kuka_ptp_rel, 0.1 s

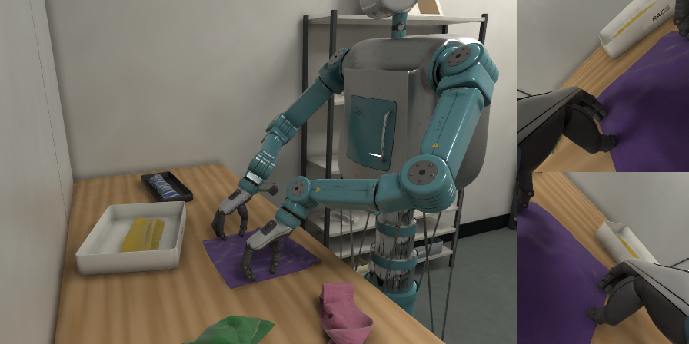R joints 42 28 -70 89 11 -63 67, 503 -129 15, 0 0 -100, 100 0 0, 39, tips 15 20 124, 21 74 126, 4 75 125. L joints 46 25 -74 87 11 -64 70, 505 104 15, 1 0 -100, -100 0 -1, 39, tips 15 -20 124, 21 -74 126, 4 -74 125. Torso joints 367. Base. Camera 839 913 532, -36 -89 -29, -92 38 -2

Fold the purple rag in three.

R: PTP_REL {A1 -0.12, A2 0.05, A3 -0.01, A4 0.28, A5 -0.14, A6 -0.17, A7 0.13}
R: GRIP(12.5)
R: SET_thumb({thumb_x 1.1, thumb_y 9.4, thumb_z -3.0})
R: SET_index({index_x -1.0, index_y -5.6, index_z -1.0})
R: SET_middle({middle_x 0.0, middle_y -3.4, middle_z -1.0})
L: PTP_REL {A1 -0.02, A2 0.10, A3 0.02, A4 0.36, A5 -0.01, A6 -0.26, A7 0.04}
L: GRIP(15.1)
L: SET_thumb({thumb_x 1.1, thumb_y -10.0, thumb_z -3.0})
L: SET_index({index_x -1.0, index_y 5.8, index_z -1.0})
L: SET_middle({middle_x 0.0, middle_y 3.6, middle_z 0.0})
